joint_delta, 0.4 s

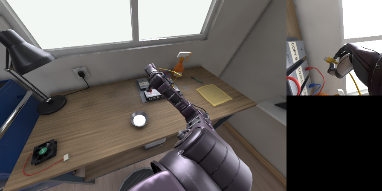R joints 10 49 4 116 -2 -62 7, 523 -451 166, 40 -71 -57, 87 11 48, 6, tips 16 25 91, 15 49 92, 5 38 53, -9 36 47, -18 35 43. Torso joints 602. Base. Head -39 46. Camera 113 -53 524, 54 -43 -72, -62 -78 0

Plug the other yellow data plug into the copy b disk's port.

R737377320249282448457494t501512495i502489493m500500501r500500500l501499501 B500500500
